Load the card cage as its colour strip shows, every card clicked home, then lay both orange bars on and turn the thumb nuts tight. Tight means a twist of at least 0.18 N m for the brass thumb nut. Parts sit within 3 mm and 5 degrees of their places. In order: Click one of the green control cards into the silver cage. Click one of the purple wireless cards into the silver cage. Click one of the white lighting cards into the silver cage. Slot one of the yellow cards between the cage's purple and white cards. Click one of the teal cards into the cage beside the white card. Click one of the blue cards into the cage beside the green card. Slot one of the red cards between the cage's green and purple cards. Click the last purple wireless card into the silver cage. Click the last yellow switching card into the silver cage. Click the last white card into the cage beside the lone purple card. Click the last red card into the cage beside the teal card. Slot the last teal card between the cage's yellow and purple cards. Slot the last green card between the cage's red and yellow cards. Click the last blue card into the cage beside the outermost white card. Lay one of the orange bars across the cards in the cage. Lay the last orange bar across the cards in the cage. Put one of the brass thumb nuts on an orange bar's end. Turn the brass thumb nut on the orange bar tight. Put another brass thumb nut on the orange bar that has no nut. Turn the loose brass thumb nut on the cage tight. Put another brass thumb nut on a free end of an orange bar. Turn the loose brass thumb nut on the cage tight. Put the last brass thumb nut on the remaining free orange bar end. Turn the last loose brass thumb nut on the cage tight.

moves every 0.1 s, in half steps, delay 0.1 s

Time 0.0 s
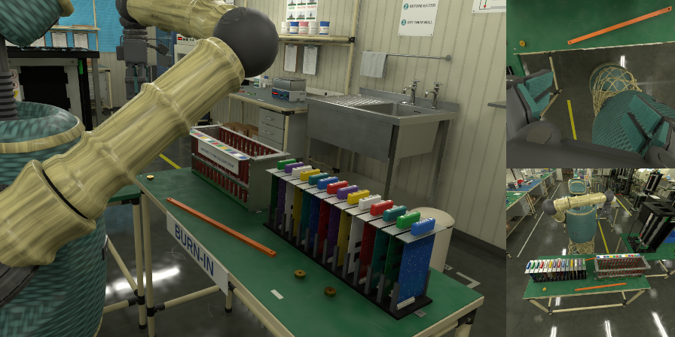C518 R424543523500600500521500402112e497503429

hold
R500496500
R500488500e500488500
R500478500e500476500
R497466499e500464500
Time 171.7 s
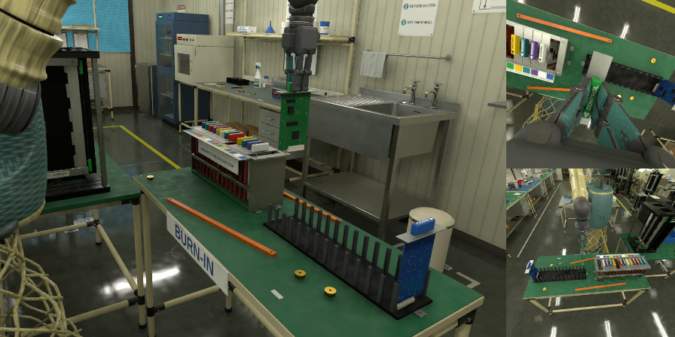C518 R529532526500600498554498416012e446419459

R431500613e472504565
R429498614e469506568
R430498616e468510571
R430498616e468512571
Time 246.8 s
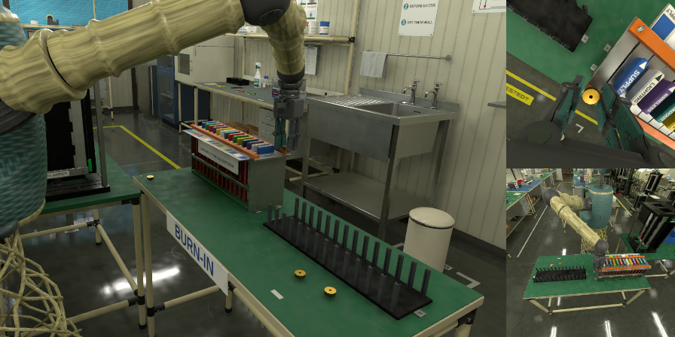C518 R529583556500600499422501562032e503481447

hold
hold
R500498500500504500500
R500498500500524500500e499498503
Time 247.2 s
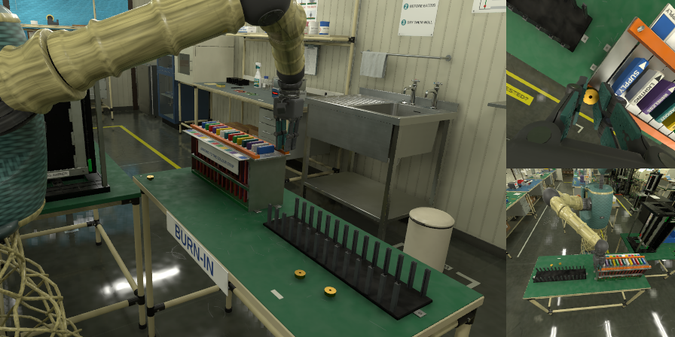C518 R529583556500600499422500563021e503481447

R500498500500550500500
R500498500500578500500e491482510
R500498500500598500500
R500498500500608500500e483468517
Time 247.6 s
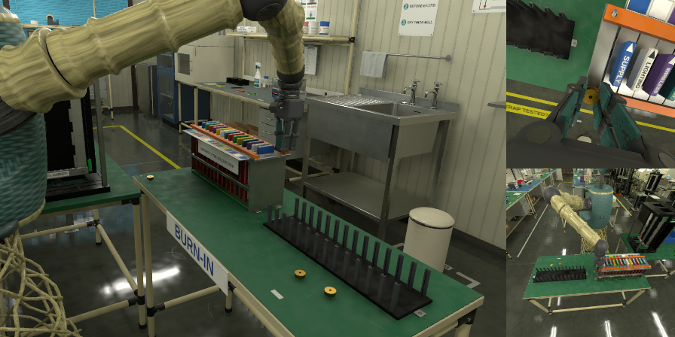C518 R529583556500600499456501590021e502479448

R500498500500610500500
R500498500500610500500e480466521
R500498500499610498500
R500498500499610498500e476464527
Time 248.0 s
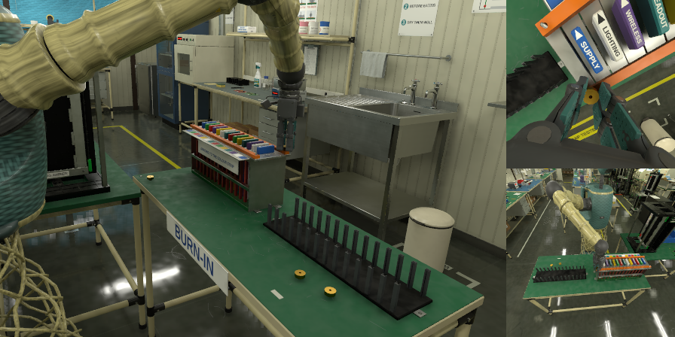C518 R529583556499600499536501593021e498472452

R500498500500610500500
R500498500500612500500
R499498498499612498500
R500498500497614499500e464460540
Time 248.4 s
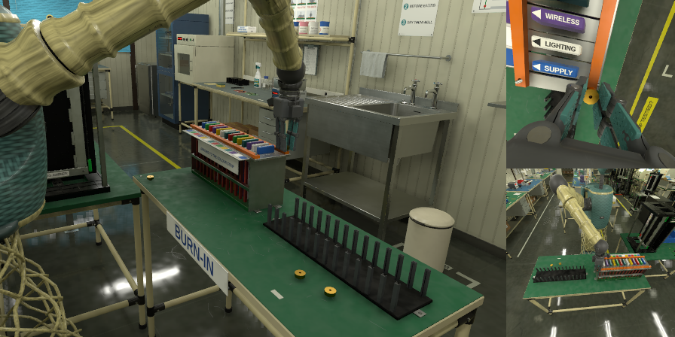C518 R529583556499600499589501546021e492464458

R500500500498616501500
R499500498500614500500
R497500499500614500500
R498500501499616498500e452466553
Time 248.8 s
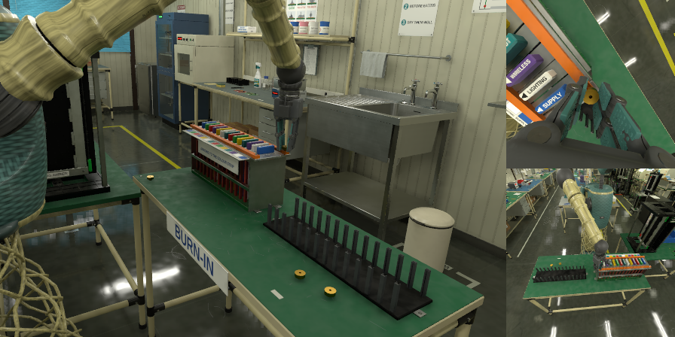C518 R529583555500600500589500454021e485456467

R498500501498616501500
R498500501498616501500
R497500499500616500500
R498500501499614498500
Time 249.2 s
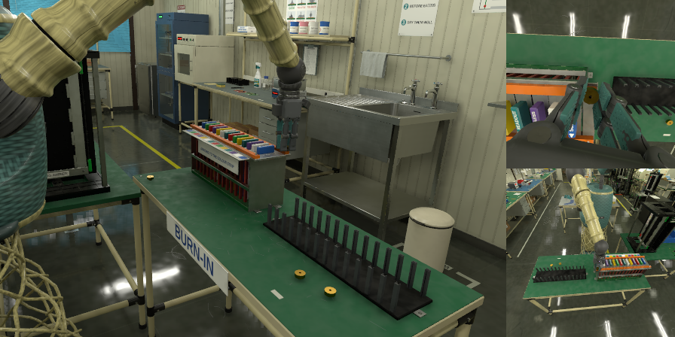C518 R529583555499600499532500405021e474450479

R498500501498614501500e448484564
R498500501498614501500
R498500501500614500500
R498500501500614500500e448498564
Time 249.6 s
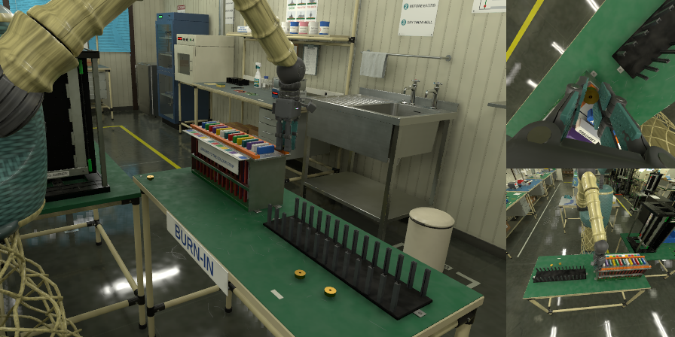C518 R529583555499600499440499420021e463446492

R498500501498614501500
R498502501498614501500
R498502501498616501500e448514564
R498502501498606501500
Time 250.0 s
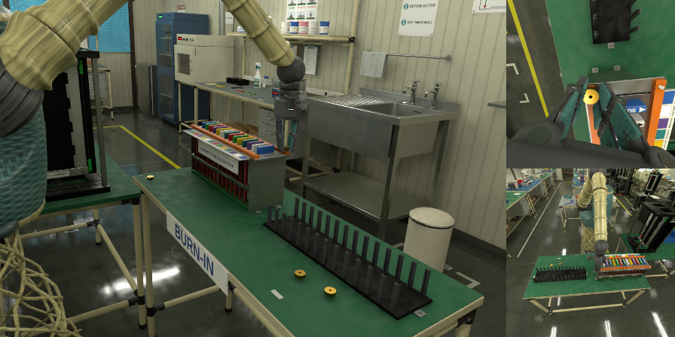C518 R529583555499600500400499493021e452446506

R497502499498594501500
R497502499500576500500
R498502501500556500500
R498502501498534501500
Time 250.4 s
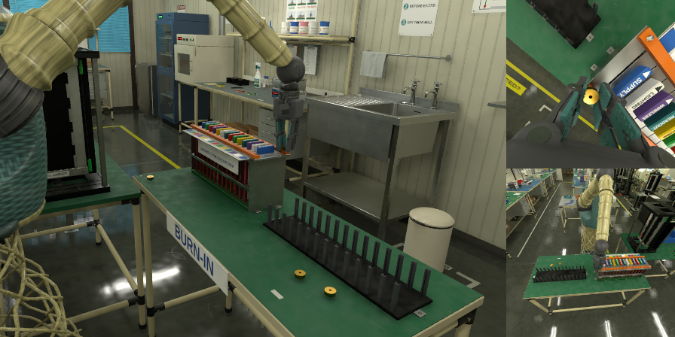C518 R529583555500600500416500554021e443449516

hold
R497502499500504500500
hold
R497502499500502500511
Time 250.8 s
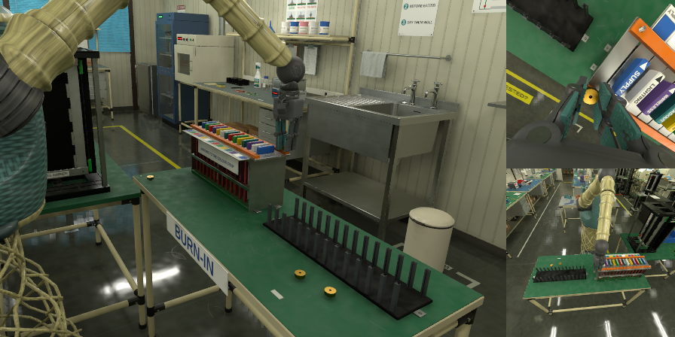C518 R529583555500600499422500562021e441451519

hold
hold
hold
hold
R500492500500484500500
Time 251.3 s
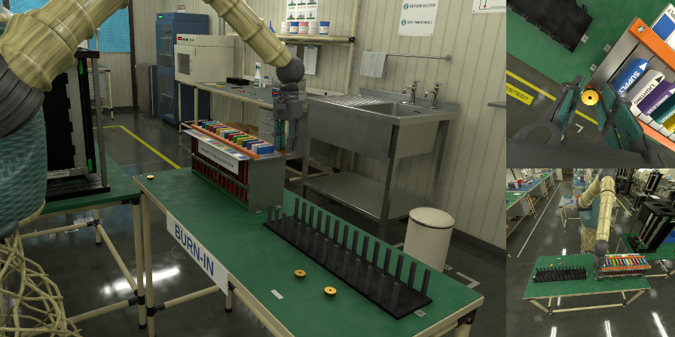C518 R529583555500600499422500563032e441451519

R500480500500460500500
R500478500500430500500
R500488500500404500500e542476443
R500498500500390500500e552480436
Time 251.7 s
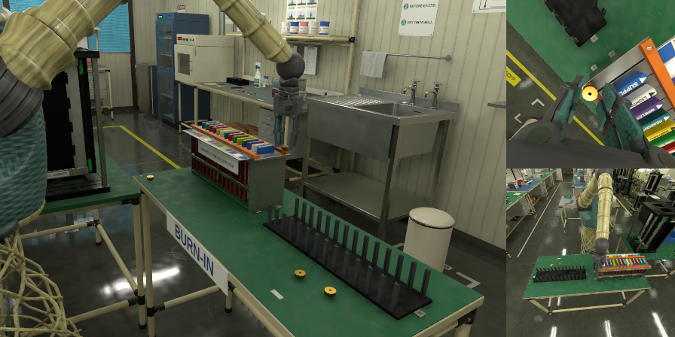C518 R529580555500600499404500529032e443448514

R502500499500384500500
R500500500500392500500
R498498501500402500500e546496443
R498498501500422500500
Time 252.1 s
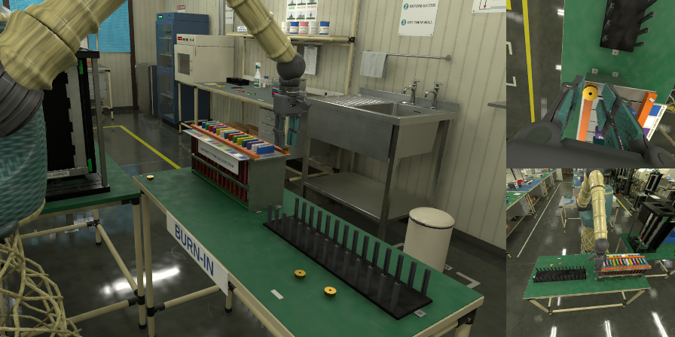C518 R529580555500600499409499458032e454444501

R500500500500446500500
R500508500500468500500
R498518501
R498520501
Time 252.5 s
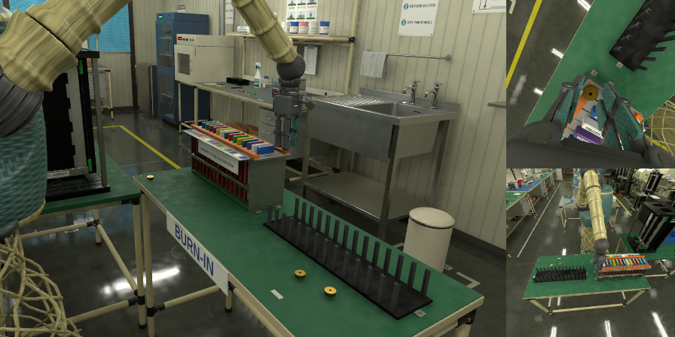C518 R529581555500600499437499422032e460444494

R500510500500500500500
hold
hold
R498498501500500500468
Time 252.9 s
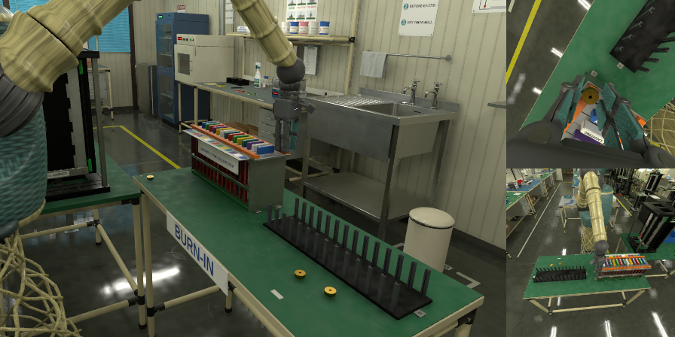C518 R529583555500600499438499422032e461446495

hold
hold
hold
hold
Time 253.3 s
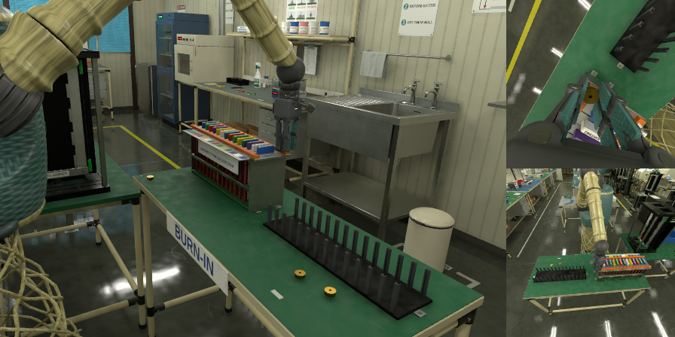C518 R529583555500600499438499422021e461446495

R500500500500520500500
R500500500500550500500e480500525
R498500501499552498500
R498500501499528498500
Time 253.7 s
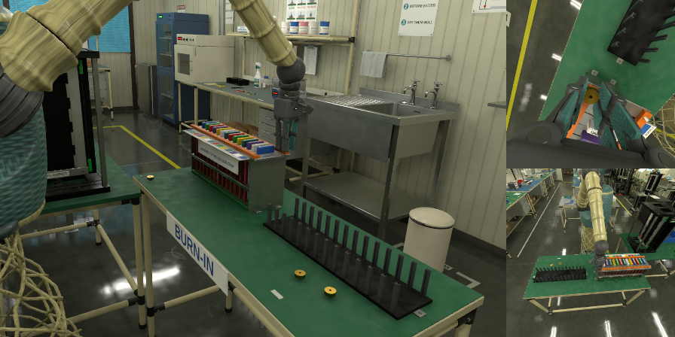C518 R529583555499600499423499436021e459446497

R498500501500510500500
hold
R500500500500504500510
hold
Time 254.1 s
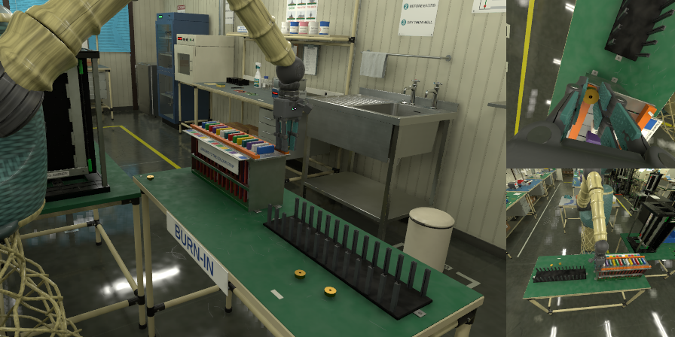C518 R529583555500600499419499441021e457446499

hold
hold
hold
R497488499
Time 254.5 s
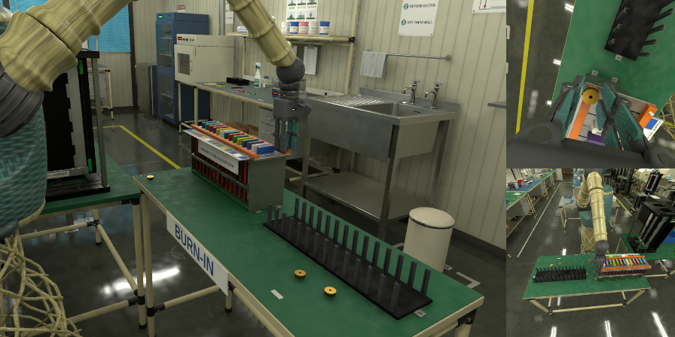C518 R529583555500600499419499442031e457446499

R497470499
R503462480500490500500
R507466448498476501500
R512476411498462501500e524466415
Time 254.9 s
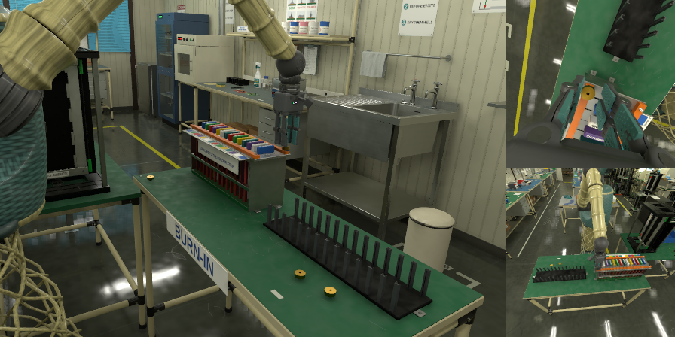C518 R530577552500600499422499438031e456443497

R518486381500452500511
R519490363500446500500
R518492362498448501500
R519494363498448501500
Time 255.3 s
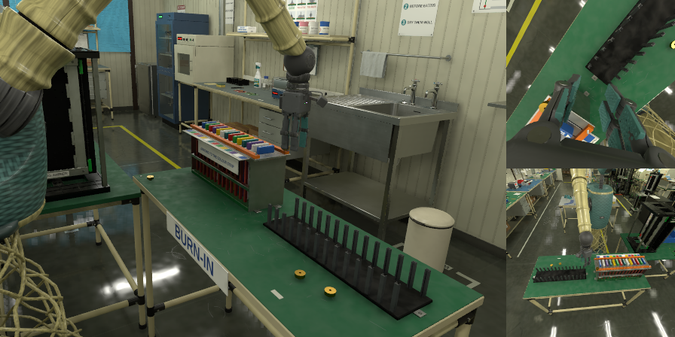C518 R533574526500600499449499414042e462435475

R519496363498448501500e528488369
R519500359498448501500e524496364
R521502358497448499500e519502368
R521506363497448499500
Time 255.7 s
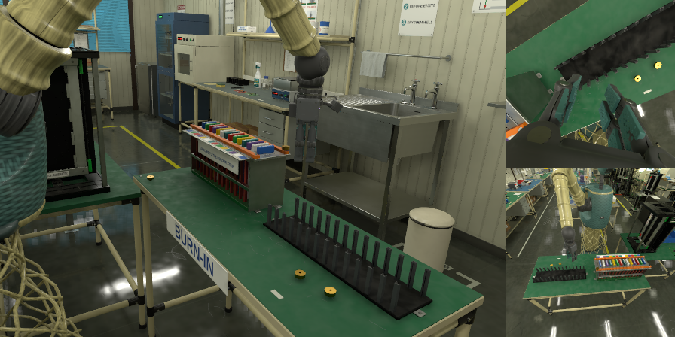C518 R537574497500600499486499401042e468432446

R519510363498448501500
R519522363498448501500
R520534365497446499500e513536376
R519548374497448499500e517546386
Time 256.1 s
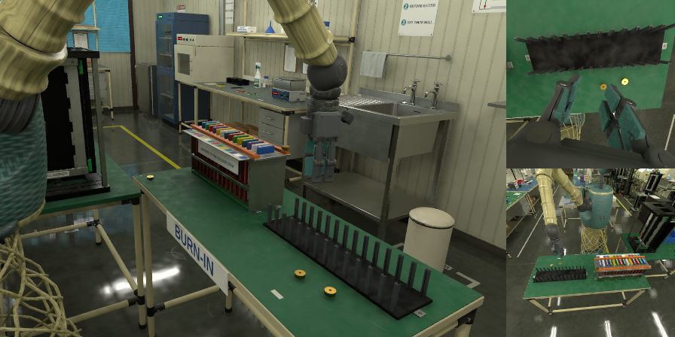C518 R541577467500600500525500403042e471436417

R518560388497450499500e519552402
R514574404497454499500e524558424
R511586420498458501500e530562441
R510596438498464501500e537566462
